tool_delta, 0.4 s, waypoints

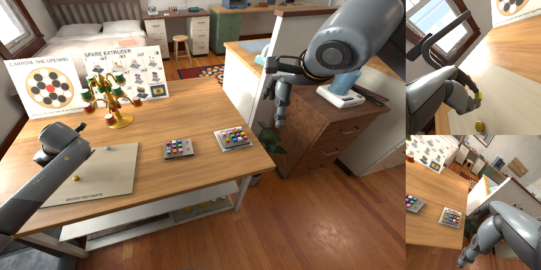R 184 262 351, 0 100 0, 7 0 100, 96, tips 17 -13 122, 29 106 123, 6 107 125, -18 107 121. L -537 541 364, -7 100 1, 99 7 -9, 3, tips 16 -32 123, 25 -60 125, 6 -44 72, -13 -40 65. Camera 1404, 0 72 69, 100 0 0

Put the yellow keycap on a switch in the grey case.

R500500500 L526559486502506551498t500498500i500501499m500500500r500500500
